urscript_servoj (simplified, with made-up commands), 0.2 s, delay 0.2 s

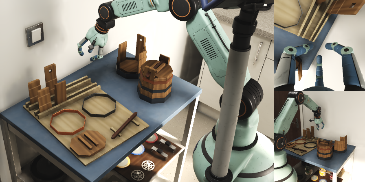R joints -4 32 81 7 37 3, 662 66 206, 39 10 -91, 92 -7 38, 39, tips 0 -27 146, 24 14 146, -24 14 147. Torso joints 303. Base. Camera -325 1044 1079, 47 -64 -61, -77 -63 7
servoj([-0.0710, 0.5646, 1.4194, 0.1139, 0.6512, 0.0439])
rq_move(186)
set_thumb([0.000, -0.027, 0.146])
set_index([0.024, 0.014, 0.146])
set_middle([-0.024, 0.014, 0.147])
set_torso([0.303])
set_base([0.000, 0.000, 0.0000])

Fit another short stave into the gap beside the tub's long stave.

servoj([-0.1634, 0.6840, 1.1723, 0.2487, 0.9143, 0.0837])
rq_move(185)
set_thumb([0.000, -0.028, 0.146])
set_index([0.023, 0.013, 0.146])
set_middle([-0.023, 0.014, 0.146])
set_base([0.000, 0.000, 0.0001])
